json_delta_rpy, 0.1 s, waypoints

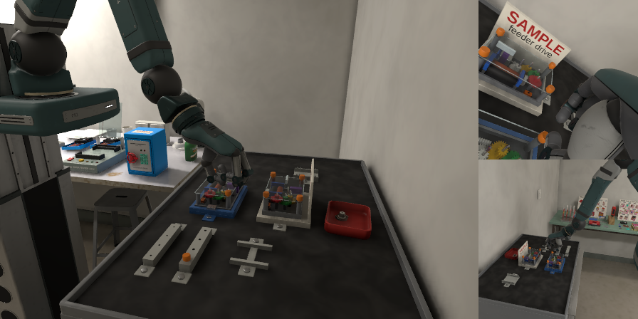R 570 -128 62, 13 -1 -99, 94 -31 12, 7, tips 17 31 107, 18 63 108, 6 43 74. Base. Camera 711 -655 315, -21 92 -33, 97 23 1

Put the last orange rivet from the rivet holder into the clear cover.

{"arm": {"position": {"x": -4.4, "y": -31.5, "z": -0.3}, "rotation": {"roll": 0.0, "pitch": -0.1, "yaw": 1.5}, "thumb": {"thumb_x": 0.0, "thumb_y": 0.3, "thumb_z": 0.4}, "index": {"index_x": -0.2, "index_y": -0.1, "index_z": 0.0}, "middle": {"middle_x": -0.1, "middle_y": 0.4, "middle_z": 0.0}}}
